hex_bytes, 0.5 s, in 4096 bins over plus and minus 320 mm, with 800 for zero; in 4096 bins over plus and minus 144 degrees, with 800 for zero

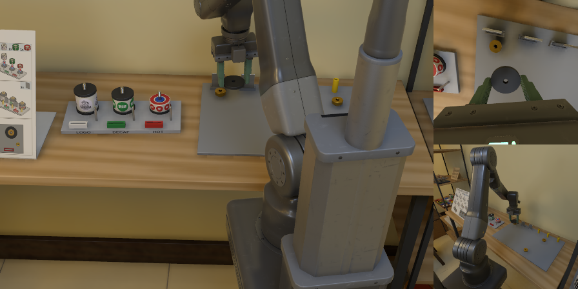R 54 881 1374, 0 100 0, 97 0 24, 57. Base. Camera 975, 1 62 78, 100 -1 0

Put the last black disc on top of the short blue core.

87D49680A7FE7FF88692C800800800
